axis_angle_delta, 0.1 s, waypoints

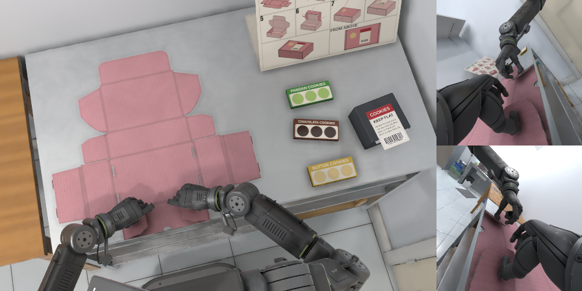R 349 -51 24, 14 37 -92, 31 86 40, 19, tips 14 18 90, 14 61 92, 5 37 62, -8 34 56, -18 33 50. L 349 51 24, 14 -37 -92, -31 86 -40, 19, tips 13 -17 90, 14 -61 91, 5 -37 62, -8 -34 56, -18 -33 50. Base. Camera 83 -89 1402, 28 -7 -96, -23 -97 0

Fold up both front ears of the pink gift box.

right position: 0.5 -1.6 3.7; rotation: 0.60 0.03 -0.80 0.2; gripper: 2.0; thumb: 0.0 -0.1 0.1; index: 0.0 0.0 0.0; middle: 0.0 0.0 0.1; ring: 0.1 0.0 0.0; little: 0.1 0.0 0.0
left position: 0.5 1.6 3.7; rotation: -0.95 -0.31 0.03 0.3; gripper: 1.9; thumb: 0.1 -0.1 -0.1; index: 0.0 0.1 0.0; middle: 0.0 0.0 0.1; ring: 0.0 0.0 0.0; little: 0.0 0.0 0.0
base: 0.0 0.1 0.0
